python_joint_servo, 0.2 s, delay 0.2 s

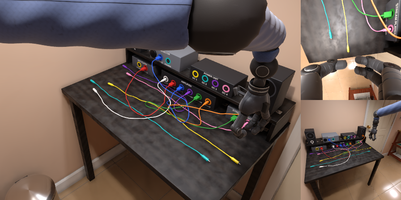R joints 79 109 -105 74 -68 7 123, 191 -1074 148, -5 -3 -100, 41 -91 0, 18, tips 0 -21 159, 15 19 160, -15 20 160. Torso joints 827. Base. Camera -411 -650 775, 80 -10 -60, -12 -99 1
arm.servo_j([1.377, 1.898, -1.827, 1.292, -1.185, 0.122, 2.142])
arm.gripper.move(0.018)
arm.move_thumb(0.000, -0.021, 0.159)
arm.move_index(0.015, 0.019, 0.160)
arm.move_middle(-0.015, 0.020, 0.160)
torso.move(0.827)
base.move(0.000, 0.000, 0.000)

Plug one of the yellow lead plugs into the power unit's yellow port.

arm.servo_j([1.382, 1.831, -2.023, 1.248, -0.999, 0.182, 2.217])
arm.move_thumb(0.000, -0.022, 0.158)
arm.move_index(0.015, 0.020, 0.160)
